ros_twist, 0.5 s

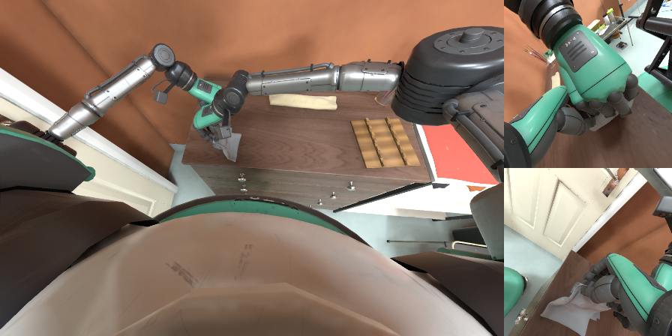R 351 184 245, 0 -3 -100, -3 100 -3, 0, tips 14 37 125, 21 52 126, 3 52 126, -13 48 121, -28 49 109. L 434 187 244, -1 -3 -100, -3 100 -3, 0, tips 16 -38 125, 21 -52 126, 4 -53 125, -13 -47 122, -28 -49 109. Base. Head 9 66. Camera 72 9 720, 38 6 -92, 15 -99 0

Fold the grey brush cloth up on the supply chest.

right_twist: {linear: {x: -0.001, y: 0.046, z: -0.044}, angular: {x: -0.02, y: -0.02, z: 0.00}}
right_gripper: {position: 0.000}
right_thumb: {thumb_x: 0.000, thumb_y: 0.000, thumb_z: 0.000}
right_index: {index_x: 0.000, index_y: 0.000, index_z: 0.000}
right_middle: {middle_x: 0.000, middle_y: 0.000, middle_z: 0.000}
right_ring: {ring_x: 0.000, ring_y: 0.000, ring_z: 0.000}
right_little: {little_x: 0.000, little_y: 0.000, little_z: 0.000}
left_twist: {linear: {x: 0.000, y: 0.045, z: -0.043}, angular: {x: -0.02, y: 0.00, z: 0.00}}
left_gripper: {position: 0.000}
left_thumb: {thumb_x: 0.000, thumb_y: 0.000, thumb_z: 0.000}
left_index: {index_x: 0.000, index_y: 0.000, index_z: 0.000}
left_middle: {middle_x: 0.000, middle_y: 0.000, middle_z: 0.000}
left_ring: {ring_x: 0.000, ring_y: 0.000, ring_z: 0.000}
left_little: {little_x: 0.000, little_y: 0.000, little_z: 0.000}
cmd_vel: {linear: {x: 0.000, y: 0.000}, angular: {z: 0.000}}
head: {pan: 0.00, tilt: 0.00}
